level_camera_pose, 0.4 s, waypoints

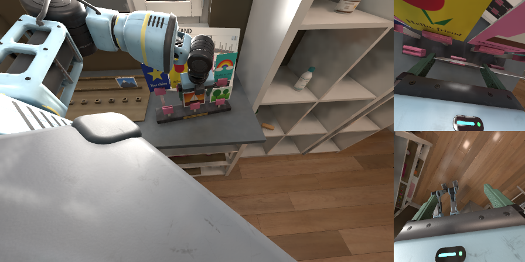R 362 195 -48, 0 100 1, 78 1 -62, 110. L -9 362 452, -10 93 36, 97 0 25, 107. Base. Head 38 54. Camera 482, 0 81 59, 100 0 0
R591549238500600501578501438110 L498590363490593536597500525107 B500500500 E500500

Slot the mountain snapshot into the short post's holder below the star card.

L499556352490593536597500525107
